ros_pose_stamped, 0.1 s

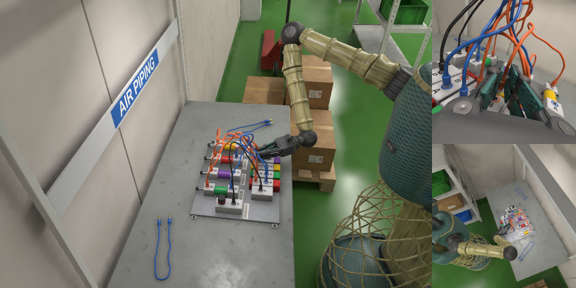R 640 -204 110, 97 22 -13, 22 -97 1, 13. Base. Camera 864 862 1078, -2 -77 -64, -100 6 -4
pose: {position: {x: 0.6399, y: -0.2040, z: 0.1101}, orientation: {x: -0.745, y: -0.087, z: -0.657, w: 0.072}}
gripper: {position: 0.0126}
base: {forward: 0.0000, left: 0.0000, turn_left: 0.000}

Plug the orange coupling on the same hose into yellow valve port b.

pose: {position: {x: 0.6436, y: -0.2029, z: 0.1020}, orientation: {x: -0.747, y: -0.077, z: -0.657, w: 0.066}}
gripper: {position: 0.0000}
